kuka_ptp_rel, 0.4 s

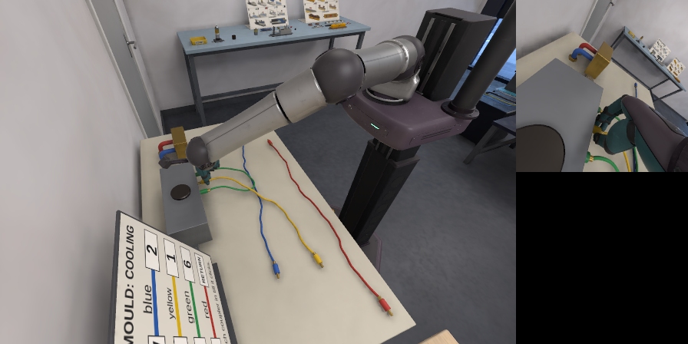R joints -24 81 -44 60 11 57 101, 649 -79 59, -1 1 -100, -14 -99 0, 7, tips 14 33 125, 25 56 127, 7 55 126, -10 42 56, -22 42 51. Torso joints 869. Base. Camera 673 516 648, -24 -67 -70, -94 35 -1

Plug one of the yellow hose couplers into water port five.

PTP_REL {A1 0.15, A2 0.09, A3 0.01, A4 -0.30, A5 -0.02, A6 0.15, A7 -0.02}
GRIP(0.0)
